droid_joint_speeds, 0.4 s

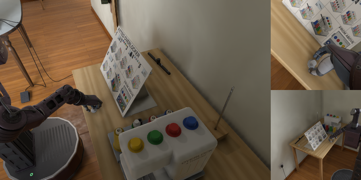R joints 30 67 -69 116 18 -46 64, 411 -237 20, 0 0 -100, 99 15 0, 35, tips 13 16 104, 20 63 105, 5 63 105, -8 33 55, -18 32 50. Torso joints 638. Base. Camera 389 -883 769, 26 65 -72, 92 -39 -2

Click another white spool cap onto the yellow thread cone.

[-0.01, -0.01, 0.00, -0.02, -0.01, 0.00, 0.00, 0.69, 0.001, 0.011, 0.000, 0.000, -0.010, 0.000, 0.000, -0.012, 0.000, 0.000, 0.000, 0.000, 0.000, 0.000, 0.000, 0.000, 0.000, 0.000, 0.000]
